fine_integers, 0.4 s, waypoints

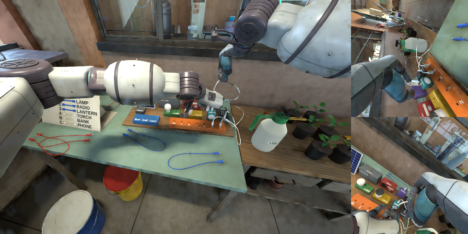R 794 -119 323, 0 0 -100, 100 0 0, 0, tips 24 46 133, 29 63 135, 9 56 79. L 785 -78 192, 72 6 -69, -4 100 3, 11, tips 21 -36 153, 24 -81 155, 8 -54 93. Base. Camera 232 11 576, 75 10 -66, 14 -99 0
79424,-11915,32333,-22212,-22193,49,0,2407,4648,13306,2859,6328,13464,894,5577,7938,78470,-7757,19184,-338,23325,618,1102,2141,-3596,15318,2361,-8093,15489,838,-5385,9263,0,0,0

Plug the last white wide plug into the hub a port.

79428,-11865,32392,-22211,-22193,47,79,2479,5041,13107,2903,6066,13275,896,5579,7928,78060,-7713,19288,-340,23324,617,1166,2135,-3545,15320,2357,-8075,15488,832,-5390,9280,52,59,6
